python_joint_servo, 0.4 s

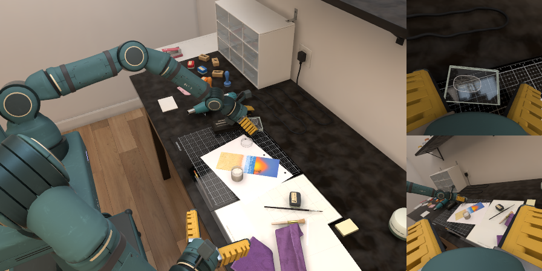R joints 59 27 -1 117 78 80 31, 435 -427 1015, 80 60 -7, 58 -79 -19, 87. L joints 5 79 5 60 138 4 6, 810 87 782, 70 -29 -65, -39 -92 0, 87. Torso joints 105. Camera 296 -803 1631, 24 71 -66, 92 -39 -9
right.servo_j([1.023, 0.473, -0.012, 2.039, 1.363, 1.388, 0.548])
right.gripper.move(0.087)
left.servo_j([0.095, 1.372, 0.084, 1.052, 2.400, 0.072, 0.105])
left.gripper.move(0.087)
torso.move(0.105)

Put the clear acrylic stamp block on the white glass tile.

left.gripper.move(0.059)
